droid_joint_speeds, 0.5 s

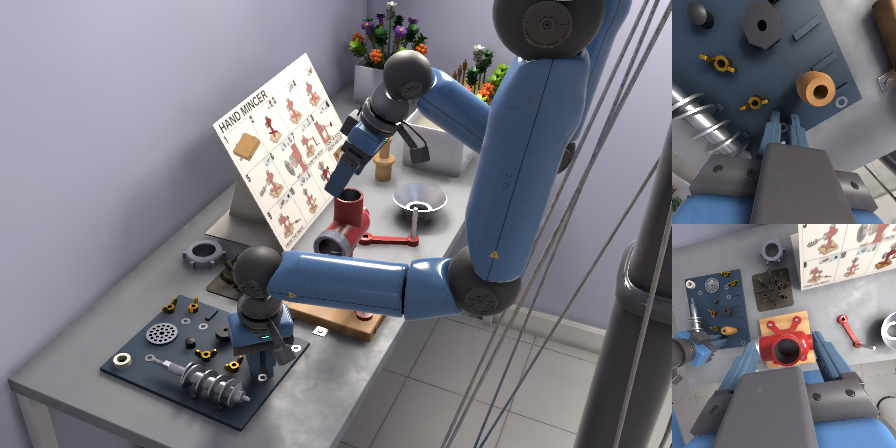R joints -44 1 127 -18 -107 35, 403 7 262, 44 2 -90, 2 -100 -1, 78. L joints 11 -2 90 7 -83 -59, 431 261 22, 9 -10 -99, -73 -69 0, 14. Torso joints 845. Base. Camera -55 1015 901, 35 -75 -55, -90 -43 1

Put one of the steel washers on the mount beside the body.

[0.00, -0.14, 0.18, -0.14, 0.14, -0.04, 0.17, -0.02, -0.05, 0.25, 0.00, -0.20, 0.01, 1.00, 0.000, 0.000, 0.000, 0.000]
